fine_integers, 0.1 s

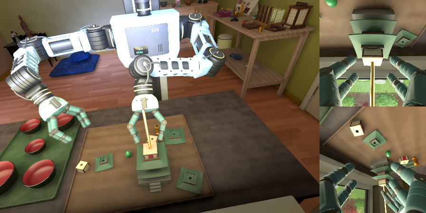R 500 -304 170, 36 51 -78, -82 58 0, 64, tips 18 -40 131, 19 40 131, -19 40 131, -19 -39 131. L 575 -61 165, 61 -4 -79, 6 100 0, 60, tips 18 38 131, 19 -38 131, -19 -36 131, -19 36 131. Base. Camera 943 -47 567, -78 6 -62, 14 99 -8
50018,-30382,16958,-11609,22343,3990,6401,1812,-4004,13132,1857,4017,13119,-1857,3960,13091,-1857,-3936,13070,57486,-6135,16453,679,24840,-295,5956,1814,3809,13127,1857,-3767,13127,-1857,-3565,13112,-1857,3569,13111,0,0,0

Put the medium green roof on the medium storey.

50020,-30375,16955,-11611,22349,3976,6325,1814,-3983,13132,1857,3941,13122,-1857,3913,13103,-1857,-3931,13063,52300,-3650,15114,736,24860,-295,5942,1816,3818,13121,1857,-3774,13119,-1857,-3708,13128,-1857,3620,13098,-5,-4,3
